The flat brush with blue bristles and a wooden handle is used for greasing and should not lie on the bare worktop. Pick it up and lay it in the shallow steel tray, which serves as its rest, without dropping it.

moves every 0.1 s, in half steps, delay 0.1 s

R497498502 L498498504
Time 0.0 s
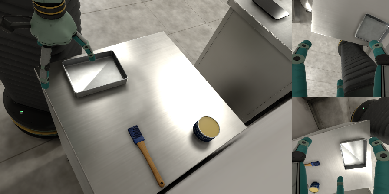C555 R465609344500600500519500598142t500418647i571541647m429541647e408522313 L512585423500600500482500402142t500582647i571459647m429459647e505533492

hold
hold
hold
R500496503
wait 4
Rt500501500i499500500m501500500
R506496498t500509500i492496500m508496500
R514496492t500512500i490494500m510494500
R522498489t500511500i491494500m509494500
R522498489t500508499i491495499m509495499 L498498501
R515498494t500506500i491495500m509495500
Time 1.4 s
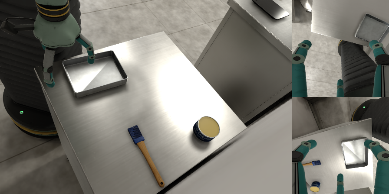C555 R468609343500600500519500598122t500431647i560534647m440534647e409522313 L512585423500600500482500402142t500582647i571459647m429459647e505533492

Rt500505500i491495500m509495500
Rt500506500i490494500m510494500
Rt500507500i490494500m510494500
Rt500508500i490494500m510494500
Rt500508500i490494498m510494498
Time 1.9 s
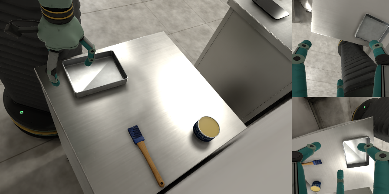C555 R469609342500600500519500598093t500441647i545526647m455526647e411522313 L512585422500600500482500402142t500582647i571459647m429459647e505533492

Rt500508500i490494494m510494494
Rt500508500i490494490m510494490
R496494505t500508500i489494488m511494488
Rt500512494i491495492m509495492
Rt500512490i497498495m503498495
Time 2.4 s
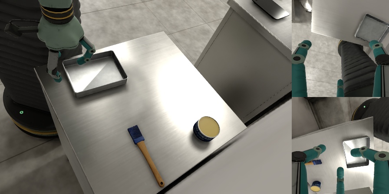C555 R469609342500600500519500598058t500454647i528516635m472516635e411522313 L512585422500600500482500402142t500582647i571459647m429459647e505533492

Rt500512488i498499499m502499499
Rt500511491i499499499m501499499
Rt500508499i492495497m508495497
Rt500495505i499499500m501499500
Rt500497501
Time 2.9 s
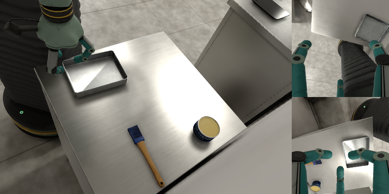C555 R469609342500600500519500598037t500471635i522513631m478513631e411522314 L512585422500600500482500402142t500582647i571459647m429459647e505533492

Rt500500496
R498496497499502498500t500505495
R502494486499506496500t500501498i497499499m503499499
R504492472500510493500t500507497i488494494m512494494
R508488457498516491500t500502500i500501500m500501500
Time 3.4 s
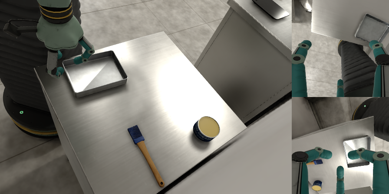C555 R469609341501600500521500598039t500470633i523513632m477513632e410522313 L512585422500600500482500402142t500582647i571459647m429459647e505533492

R510488440499520488500t500501500e466530481
R513488426499526486500i507503503m493503503e457540475
R510490413500530483500e449554471
R506494401500534483500e447560472
R503500393500538483500e449572471
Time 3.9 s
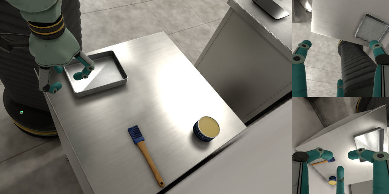C555 R472607326511599499537496593039t500472633i524514632m476514632e401529309 L512585422500600500482500402142t500582647i571459647m429459647e505533492

R500510388503542483500e451582471
R497524388505544484500e457594472
R494538390508544487500e468606474
R497554398510542490500e482618476
R501570410512540493500e497626480
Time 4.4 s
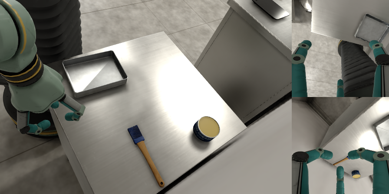C555 R473612302522597499562487577039t500472633i524514632m476514632e390547303 L512585422500600500482500402142t500582647i571459647m429459647e505533492

R510584426515538497500e515628484
R520594443514536499500e534632489
R533600463515530504500e555632497
R548600484515526507500e572624504
R566594506513520508500e594610510
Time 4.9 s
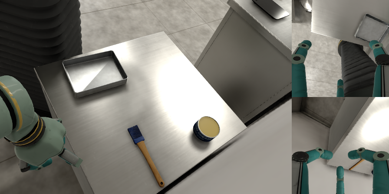C555 R477631288524597504580478556039t500472633i524514632m476514632e393573300 L512585422500600500482500402142t500582647i571459647m429459647e505533492

R583584521510516510500e610594518
R592570534507510512500e623580526
R599556544504506512500e630560531
R601538550500504513500e633540536
R602520551497502512500e631520540
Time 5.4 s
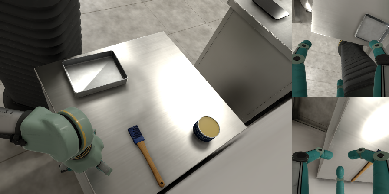C555 R496648293516598510586481547039t500472633i524514632m476514632e415592303 L512585422500600500482500402142t500582647i571459647m429459647e505533493

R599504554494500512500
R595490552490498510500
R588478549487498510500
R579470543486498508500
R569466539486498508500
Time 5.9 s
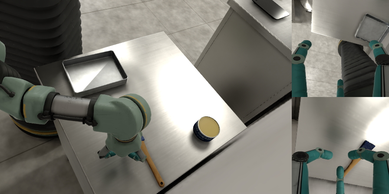C555 R516648303507600504587491548039t500472633i524514632m476514632e440594312 L512585422500600500482500402142t500582647i571459647m429459647e505533492

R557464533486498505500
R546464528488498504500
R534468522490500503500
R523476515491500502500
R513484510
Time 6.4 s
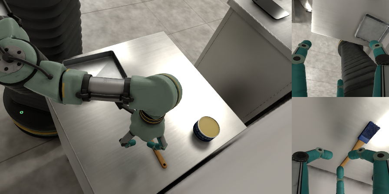C555 R527642308504600496587499549039t500472633i524514632m476514632e454589319 L512585422500600500482500402142t500582647i571459647m429459647e505533492

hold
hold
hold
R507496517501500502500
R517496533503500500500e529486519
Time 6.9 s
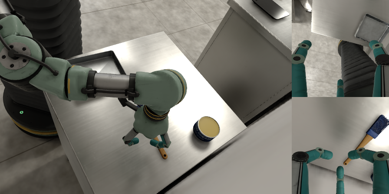C555 R529641309503600494587500549039t500472633i524514632m476514632e456587321 L512585422500600500482500402142t500582647i571459647m429459647e505533492

R529498553504502502500e543480531
R536502563505502504500e550476540
R540512568507502502500e556488548
R536526563507502502500e554502552
R526548545504502502500
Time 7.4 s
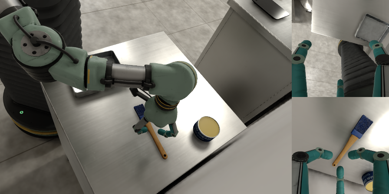C555 R536642320501600498588500548039t500472633i524514632m476514632e463584326 L512585423500600500482500402142t500582647i571459647m429459647e505533492

R515562531504502502500
R505566516
R500560510
R498546504
R497534502
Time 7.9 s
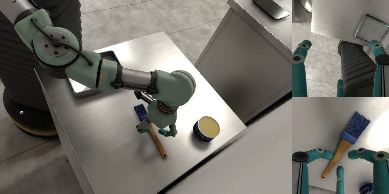C555 R539655325500600500588500547039t500472633i524514632m476514632e469590333 L512585422500600500482500402142t500582647i571459647m429459647e505533492

R497520502
R495512504
hold
R495500504
Ri500501500m500501500
hold
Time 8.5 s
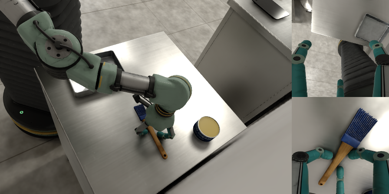C555 R539659325500600500588500547039t500472632i524514632m476514632e469592335 L512585422500600500482500402142t500582647i571459647m429459647e505533492

hold
Ri500501501m500501501
Rt500505501i496498501m504498501
hold
Rt500504500i496498500m504498500
Rt500503500i496497500m504498500
Rt500498500i496497500m504498500
R497500502i496497500m504498500
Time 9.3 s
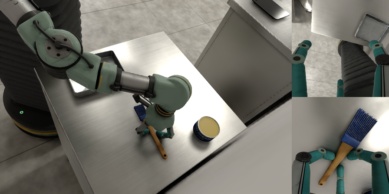C555 R539659325500600500588500547030t500477633i520512632m480512632e469592335 L512585422500600500482500402142t500582647i571459647m429459647e505533492

Ri496497500m504498500
Ri496498500m504498500
Ri496498500m504498500
Ri496498500m504498500
Ri496497500m504498500
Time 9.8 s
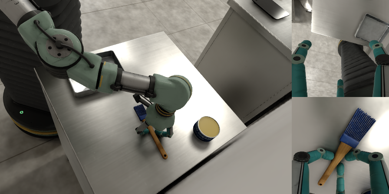C555 R539659325500600500588500547024t500475632i516510632m486508632e469592335 L512585423500600500482500402142t500582647i571459647m429459647e505533492

Ri496497500m504497500
Ri496497500m504497500
Ri496497500m499500500
Ri496497500
Ri495497500
hold
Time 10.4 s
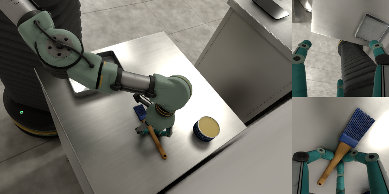C555 R540659325500600500588500547019t500474633i512507633m488507633e469592335 L512585423500600500482500402142t500582647i571459647m429459647e505533492

Ri495496500
Ri495496499
Ri495496499
Ri495496499
Ri495496499
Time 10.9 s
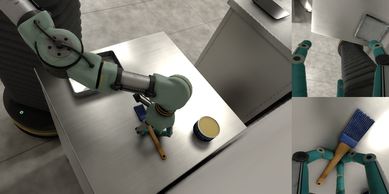C555 R539659325500600500588500547018t500474633i508506633m488507633e469592335 L512585423500600500482500402142t500582647i571459647m429459647e505533492

Rt500507498i496496497m503498498
Rt500510497i493495494m507496496
Rt500512495i491493491m510494493
hold
Rm506495495
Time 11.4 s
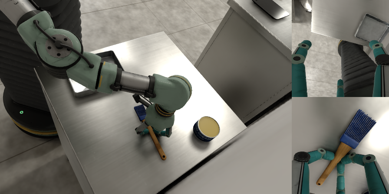C555 R539659325500600500588500547013t500476632i506507632m491506631e469592335 L512585422500600500482500402142t500582647i571459647m429459647e505533492

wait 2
R497490502
R497478502
R495458504
R492438509i494491494
R480420517500496500500
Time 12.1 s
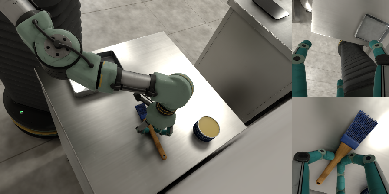C555 R539656325500600500588500547012t500476633i505507631m492506631e469591334 L512585422500600500482500402142t500582647i571459647m429459647e505533492

R469412528500490500500
R450416547500478500500
R434428561500464500500
R420444574500456500500
R412458580501452502500
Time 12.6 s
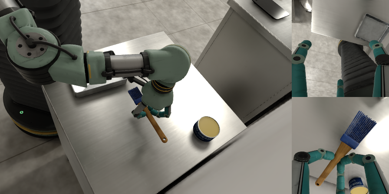C555 R531640333501600500580500559012t500476633i505506631m492506631e461584324 L512585422500600500482500402142t500582647i571459647m429459647e505533492

R410470584501452502500
R409480585501450502500
R408488588501450502500i495492495m505495495
R407494586501450502500
R408500588501450502500
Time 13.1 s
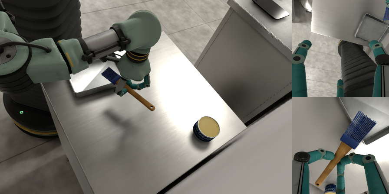C555 R512635350501600500554500584012t500476633i505506631m492506630e451583316 L512585422500600500482500402142t500582647i571459647m429459647e505533492

R409506585501452502500i496492497m504495497
R409514585501452502500t500507496i500495499m500497499
R412520583501452502500
R420524574501456502500
R433528564501462502500t500508496i497494498m503497498
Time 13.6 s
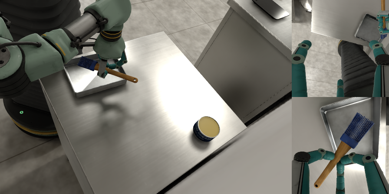C555 R493638368501600500522500598012t500476633i506506632m491505631e448585314 L512585422500600500482500402142t500582647i571459647m429459647e505533492

R450530550500472500500t500509496i497493498m504496498
R460532537500482500500
R473530525t500510495i496493497m505495496
R485524513t500511494i495492496m506495495
R493514508t500511493i495492495m507494494
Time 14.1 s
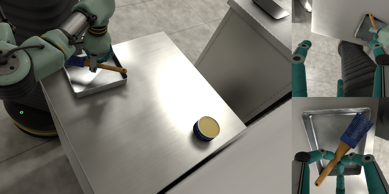C555 R484645376500600500505500600011t500477634i505506633m491505632e449590316 L512585422500600500482500402142t500582647i571459647m429459647e505533492

hold
hold
hold
R501506502498496501500
R503516500498492501500
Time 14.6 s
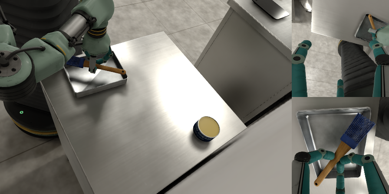C555 R484646377500600500505500600011t500477634i504505632m492505632e448591316 L512585422500600500482500402142t500582647i571459647m429459647e505533492

R503530500498490501500t500512492
R502540499500492500500
R500542500
R498538501
R497530502
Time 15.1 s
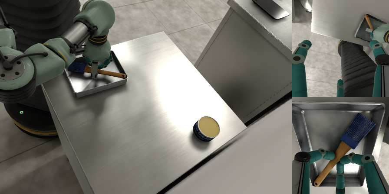C555 R484654376500600500500500600011t500477634i504505632m492505632e448595317 L512585422500600500482500402142t500582647i571459647m429459647e505533492

R497522502
R497516502
R497512502
Ri496490496m507493493
hold
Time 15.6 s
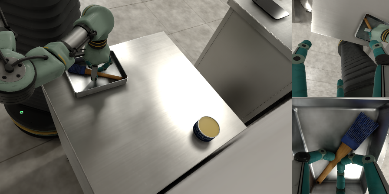C555 R484657376500600499500501600011t500478631i504507633m492506632e447597317 L512585423500600500482500402142t500582647i571459647m429459647e505533492

hold
R498506501t500508497i497492497m506494495
Rt500503499i499497499m502498498
R497504500t500499500i501500500m499500500
Rt500497501i502500500m498501500
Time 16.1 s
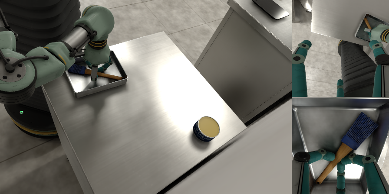C555 R485658376500600499500501600013t500478631i504509633m492507632e447597317 L512585423500600500482500402142t500582647i571459647m429459647e505533492

R498500497t500496501i503500500m497501500
R498498497t500495501i504501500m496502500
R498492497t500491501i517506499m489505500
R497482500t500495501i519507499
R498466501t500500501i516504499m492503500
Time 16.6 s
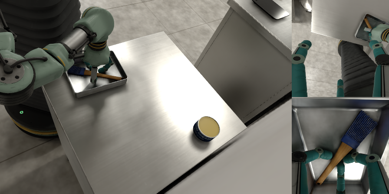C555 R484658375500600500500500600029t500469632i514512632m484510632e446597317 L512585422500600500482500402142t500582647i571459647m429459647e505533492

R498450504t500505500i505500500
R497428502t500506500
R494412502t500496502i506503504m491505503
R490400500t500492504i507504504m490505504
R483398497i507503504
